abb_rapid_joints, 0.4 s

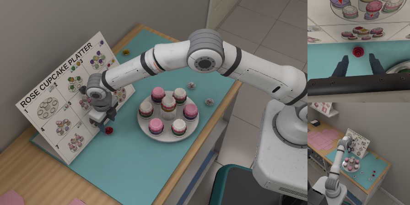R joints -14 58 68 -1 55 26, 722 159 66, 0 -1 -100, -21 -98 1, 50. Torso joints 580. Camera 325 736 1096, 20 -56 -80, -95 -32 -1
MoveAbsJ [-13.7,57.7,67.6,-0.7,55.1,26.2], vmax, fine, tool0;
g_MoveTo 49.8;
Set_torso [579.7];

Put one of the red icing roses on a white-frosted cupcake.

MoveAbsJ [-13.8,60.7,67.2,-0.8,52.4,26.3], vmax, fine, tool0;
